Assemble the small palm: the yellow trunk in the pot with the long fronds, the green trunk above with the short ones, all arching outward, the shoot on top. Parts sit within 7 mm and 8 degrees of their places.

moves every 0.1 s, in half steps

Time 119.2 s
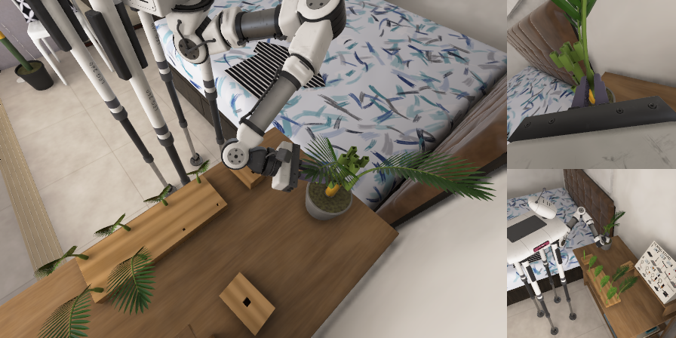C558 R545624319597521489486511402011e537563387

R530490499496490461500e461474437
R528492500498490464500e444460426
R525492499498490469500e441460430
R518494499498492476500e452474444
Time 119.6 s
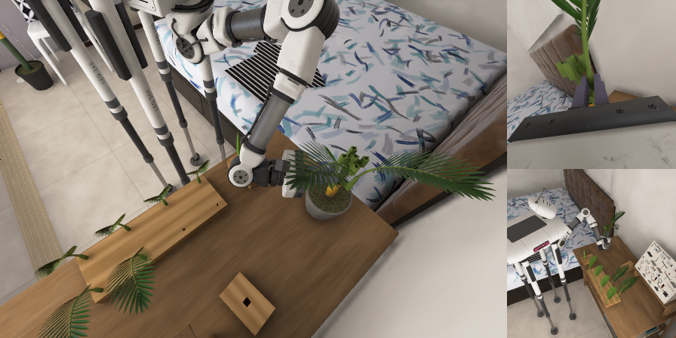C558 R551622318600497495495511401011e527557374

R512496500498496485500e467484463
Re484492484
hold
hold
hold
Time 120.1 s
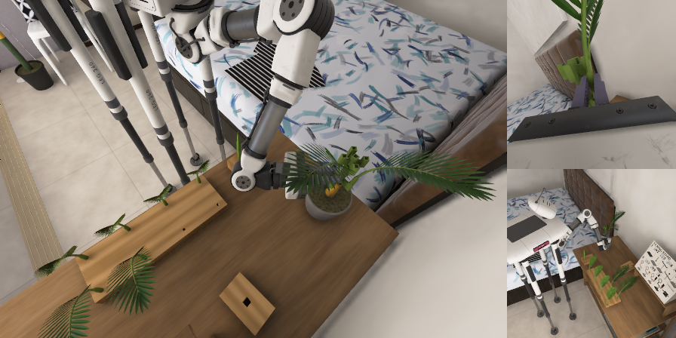C558 R552622319600493496497510401011e523555369

hold
R504498502
R507496505501502502500
R508496507e509496516
R508498507e512500516
